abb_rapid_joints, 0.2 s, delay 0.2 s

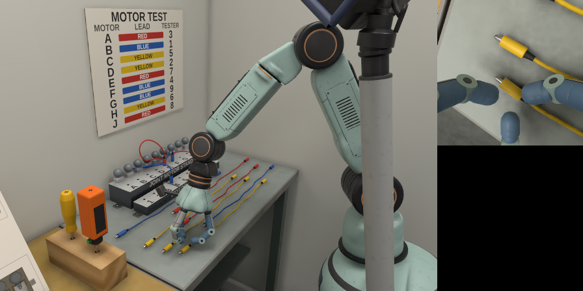R joints -28 11 121 25 29 98, 338 267 27, 2 34 -94, -4 -94 -34, 24, tips 0 -20 133, 18 10 133, -17 10 133. Torso joints 136. Base. Camera -106 853 587, 48 -79 -37, -85 -53 3
MoveAbsJ [-27.7,11.0,121.5,25.1,29.2,97.9], vmax, fine, tool0;
g_MoveTo 24.2;
Set_thumb [0.0,-20.0,132.7];
Set_index [17.8,10.0,133.0];
Set_middle [-17.1,10.0,132.7];
Set_torso [135.6];
Set_base [0.0,0.0,0.0];

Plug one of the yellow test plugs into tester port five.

MoveAbsJ [-28.0,13.9,121.7,27.6,26.3,95.2], vmax, fine, tool0;
g_MoveTo 24.4;
Set_thumb [0.0,-19.9,132.7];
Set_index [18.5,10.8,132.9];
Set_middle [-17.7,10.7,132.5];
Set_base [-0.1,0.0,0.0];
